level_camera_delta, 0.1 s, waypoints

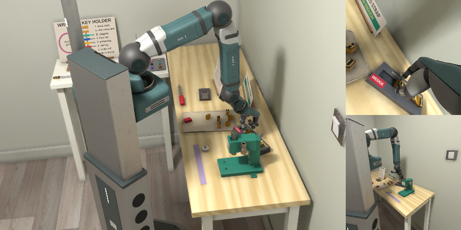R 249 1221 1600, -7 99 -7, 92 9 37, 9, tips 15 29 125, 16 61 126, 6 43 69. Base. Camera 1275, -4 57 82, 100 7 0

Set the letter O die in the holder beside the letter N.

R504504502500499500491t501505499i500496500m500500500 B499500500
